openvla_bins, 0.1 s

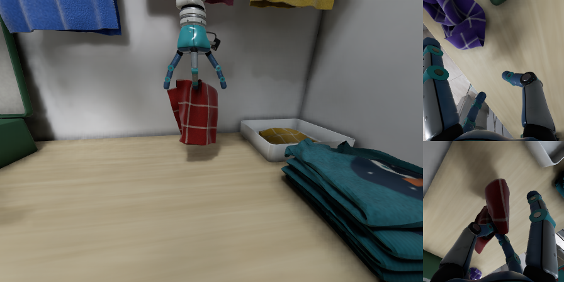R -43 -149 403, 0 93 37, 9 37 -92, 0, tips 0 -3 121, 76 0 122, 0 10 121, -75 0 122. L -418 15 131, 0 92 38, -42 -35 84, 44, tips 0 29 123, 96 0 108, 0 -28 123, -96 0 108. Base. Head -25 22. Camera 1034, 0 -93 -38

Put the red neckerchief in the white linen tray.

130 127 131 128 136 131 0 128 128 128 128 128 128 128 128 128 128 128 128 128 128 128 128 128 128 89 128 128 128 128 128 128 128 128 128 128 128 128 128 128 128 128 128
